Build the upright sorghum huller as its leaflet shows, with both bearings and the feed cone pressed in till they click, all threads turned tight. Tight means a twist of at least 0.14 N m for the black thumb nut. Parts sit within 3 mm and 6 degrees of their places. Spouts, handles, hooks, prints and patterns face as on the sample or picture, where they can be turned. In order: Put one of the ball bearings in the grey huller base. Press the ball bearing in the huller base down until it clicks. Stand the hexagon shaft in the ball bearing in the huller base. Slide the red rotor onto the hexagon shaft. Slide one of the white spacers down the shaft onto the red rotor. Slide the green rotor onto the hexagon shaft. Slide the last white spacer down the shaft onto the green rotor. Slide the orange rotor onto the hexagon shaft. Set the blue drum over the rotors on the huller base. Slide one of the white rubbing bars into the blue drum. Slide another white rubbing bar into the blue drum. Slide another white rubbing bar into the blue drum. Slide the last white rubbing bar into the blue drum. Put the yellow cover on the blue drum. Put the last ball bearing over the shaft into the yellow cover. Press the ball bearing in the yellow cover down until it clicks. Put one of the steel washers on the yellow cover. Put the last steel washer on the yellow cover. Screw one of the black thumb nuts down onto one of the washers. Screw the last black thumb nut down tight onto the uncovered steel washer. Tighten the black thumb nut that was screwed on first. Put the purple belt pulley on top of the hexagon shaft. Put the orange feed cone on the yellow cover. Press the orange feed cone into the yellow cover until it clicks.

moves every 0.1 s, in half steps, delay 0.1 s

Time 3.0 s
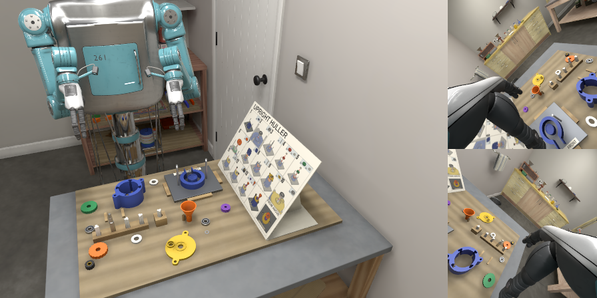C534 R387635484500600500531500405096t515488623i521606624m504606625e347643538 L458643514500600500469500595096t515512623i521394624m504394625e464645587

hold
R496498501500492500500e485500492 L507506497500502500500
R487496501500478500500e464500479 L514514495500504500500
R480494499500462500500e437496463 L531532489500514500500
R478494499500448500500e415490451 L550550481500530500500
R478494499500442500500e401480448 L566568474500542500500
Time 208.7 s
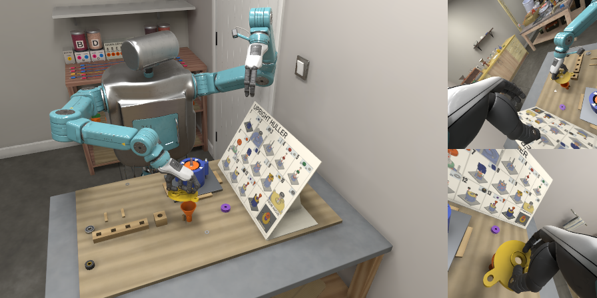C534 R469682459500600499599500484020t517522607i517569608m506545563e376632481 L524608505500600500514500599068t515495624i523412626m507412625e541618567

R503492583502442500500
R505492583502442500500
R505492583502440500500
R505490583500442500500e528506502
R505492583500442500500e530502505
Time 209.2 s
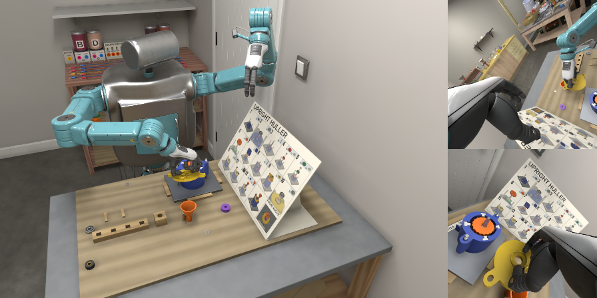C534 R470679481501600500593499536020t517522607i517569608m506545563e378636480 L524608505500600500514500599068t515495624i523412626m507412625e541618567

R503492583500442500500
R503494583501442502500
R503498583501450502500
R506504579502460500500
R504514561500474500500
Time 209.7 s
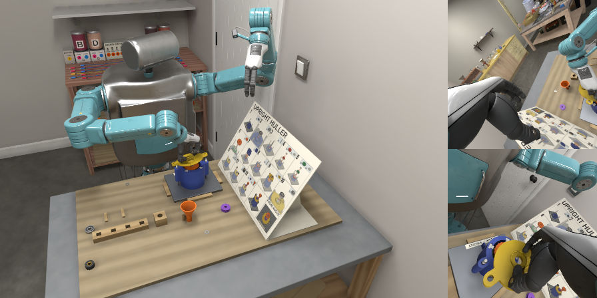C534 R471678503500600500565500576020t517522607i517569608m506545563e387638482 L524608505500600500514500599068t515495624i523412626m507412625e541618567

R502518537
R500516516e500502500
R499510504e498500500
R500506500e498500500
hold
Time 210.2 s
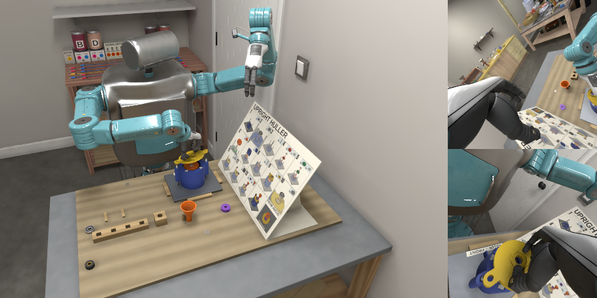C534 R472681510500600500559500581020t517522607i517569608m506545563e390640483 L524608505500600500514500599068t515495624i523412626m507412625e541618567

hold
hold
hold
R500500500503500503500
R500500498506502508500
R502500499509502512500
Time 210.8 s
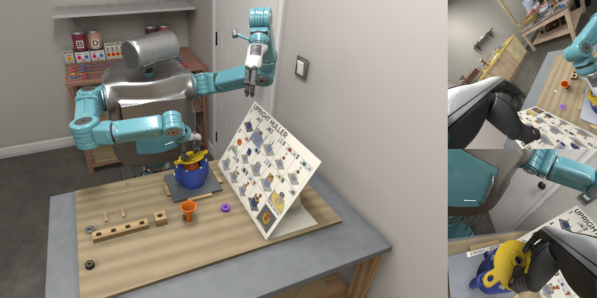C534 R472682510499600501559500581020t517522607i517569608m506545563e390640483 L524608505500600500514500599068t515495624i523412626m507412625e541618567

R502500499511502515500
R502500500511502515500
R502498499511504515500
R502498500511504515500
R502500499509504514500t500508496i502491496
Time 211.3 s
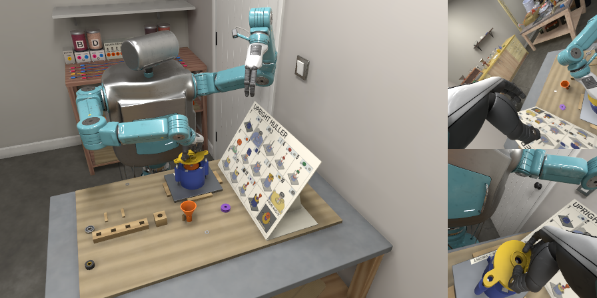C534 R472681510486598511561500579020t517522607i517569608m506545563e395641485 L524608505500600500514500599068t515495624i523412626m507412625e541618567

R502502500507502512500
R500504498
R500506500
R500506500
R500508500
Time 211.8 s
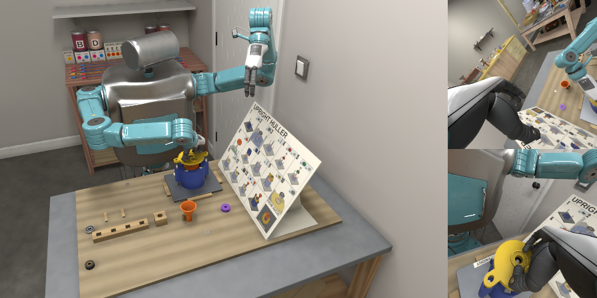C534 R472682510480597516562500578020t517522607i517570609m506545563e399642486 L524608505500600500514500599068t515495624i523412626m507412625e541618567

R500508500
R500510500
R500510500
R500512500
R500512500
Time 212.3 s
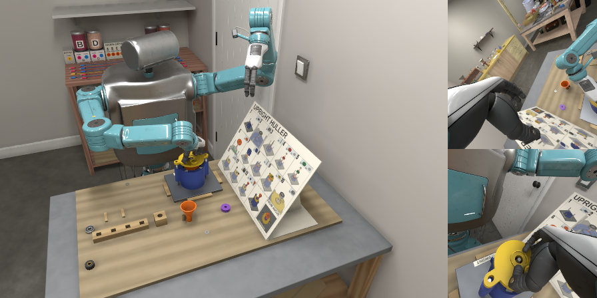C534 R472685510480597516562500578020t517522607i517570609m506545563e399643486 L524608505500600500514500599068t515495624i523412626m507412625e541618567

R500512500
R500510500e500500500
R500512500e500498500
R500512500
R500512500t499507497
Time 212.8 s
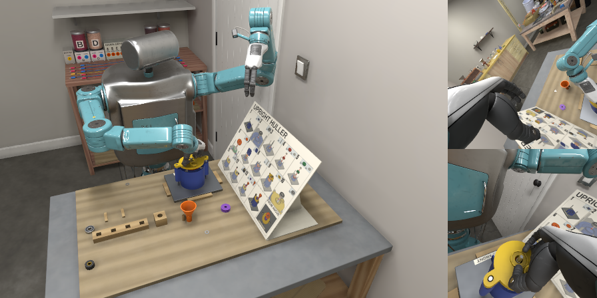C534 R472688510480597516562500578020t517522607i517570608m506545563e399644486 L524608505500600500514500599068t515495624i523412626m507412625e541618567

R500512500
R500510500
R500508500
hold
hold
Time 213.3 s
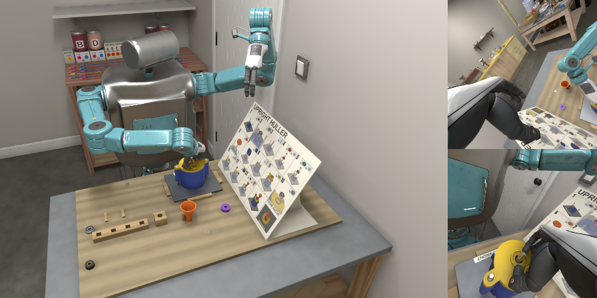C534 R472690510480597516562500578020t516522607i517570608m506545563e399646486 L524608505500600500514500599068t515495624i523412626m507412625e541618567

hold
Rt500504499i501495498
Rt501500500i500499500
R500502502t500499500i500501500
Rt500498500i500502500
Rt499497500i500503500
Rt499496500i499506500m500499502
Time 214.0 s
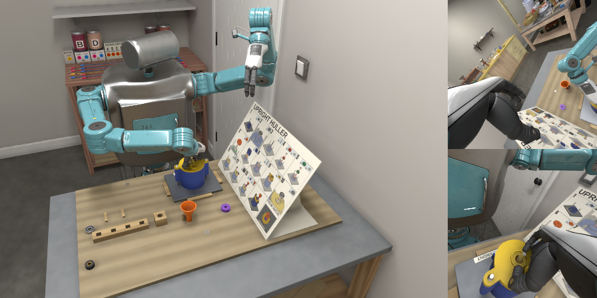C534 R472691510480597516562500578022t517521607i517571609m506545563e399646486 L524608505500600500514500599068t515495624i523412626m507412625e541618567

Rt499495500i499507499m500499505
Ri499505499m500500506
Rt500498500m500500506
Rm500500506
Rm500499505
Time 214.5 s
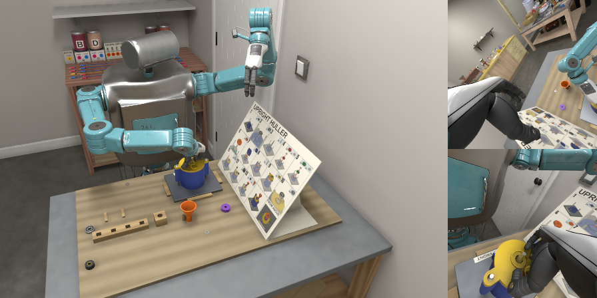C534 R472691510480597516562500578030t516516607i516578608m506544570e399646486 L524608505500600500514500599068t515495624i523412626m507412625e541618567

hold
hold
hold
R500494500
R500486500
R495472495
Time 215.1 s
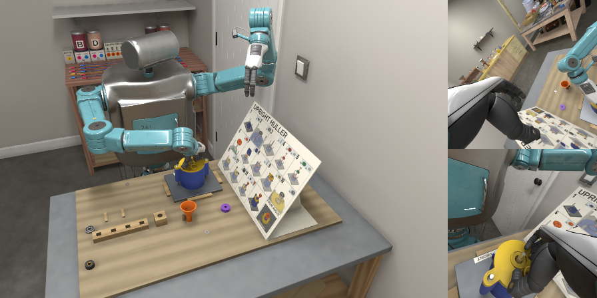C534 R472690510480597516562500578030t516516607i516578608m506543574e399646486 L524608505500600500514500599068t515495624i523412626m507412625e541618567

R484458488
R474450480
R467452474
R469460476
R477472482e481480494
